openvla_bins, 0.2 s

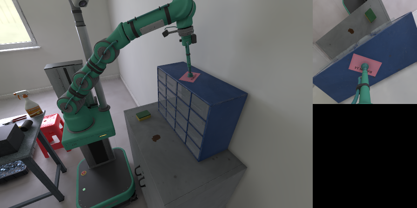R 180 -148 757, 23 81 54, 1 -56 83, 40. Camera 670, -3 -83 -56

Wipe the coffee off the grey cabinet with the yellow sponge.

126 125 125 128 128 128 255
